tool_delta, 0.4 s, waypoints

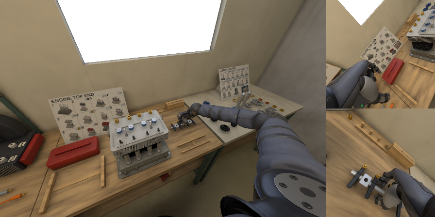R 149 604 562, 4 99 -10, -38 11 92, 30, tips 15 24 124, 24 69 125, 7 69 125, -10 40 66, -22 39 60. L -506 275 154, 0 100 -1, -3 -1 -100, 43, tips 15 -7 125, 15 -87 126, 6 -43 74, -10 -40 66, -21 -39 60. Base. Head -23 39. Camera 626, 0 63 78, 100 0 0

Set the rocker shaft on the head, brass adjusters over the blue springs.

R500500500500500500490t500504500i500493500m500493500r500500500l500500500 L500500500500500500499t500500500i500500500m500500499r500501499l500500500 B500500500 E501500
